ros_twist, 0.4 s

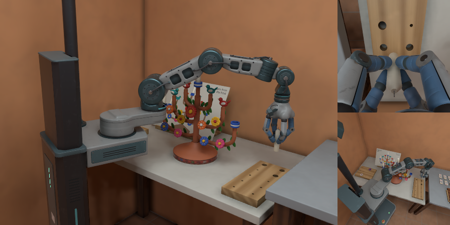R 618 -348 168, 1 0 -100, 45 89 0, 15, tips 0 -17 157, 17 0 157, 0 17 158, -17 0 157. Base. Camera -502 -1307 712, 50 81 -30, 85 -52 2

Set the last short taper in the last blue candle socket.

twist: {linear: {x: -0.071, y: 0.109, z: 0.189}, angular: {x: 0.00, y: 0.00, z: 0.00}}
gripper: {position: 0.000}
thumb: {thumb_x: 0.000, thumb_y: 0.000, thumb_z: 0.000}
index: {index_x: 0.000, index_y: 0.000, index_z: 0.000}
middle: {middle_x: 0.000, middle_y: 0.000, middle_z: 0.000}
ring: {ring_x: 0.000, ring_y: 0.000, ring_z: 0.000}
cmd_vel: {linear: {x: 0.000, y: 0.000}, angular: {z: 0.000}}
